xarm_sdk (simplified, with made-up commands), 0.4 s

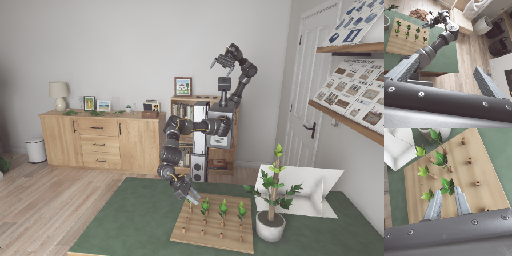R 14 -766 961, 67 19 -72, -3 -96 -28, 26. L 29 -175 1533, -32 -74 -59, -93 13 35, 110. Base. Camera 211 -1751 1627, -21 93 -29, 97 23 1
right.set_servo_cartesian([13.6, -766.3, 960.6, -158.5, -39.2, -15.8])
right.set_gripper_position(201)
left.set_servo_cartesian([29.4, -175.3, 1532.6, 149.4, -46.6, -74.5])
left.set_gripper_position(850)
base.move(0.0, 0.0, 0.0)

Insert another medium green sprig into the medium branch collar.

right.set_servo_cartesian([5.3, -756.5, 876.1, -177.7, -46.0, 12.4])
left.set_servo_cartesian([29.3, -175.6, 1532.5, 149.4, -46.5, -74.6])
base.move(0.0, 0.1, 0.0)
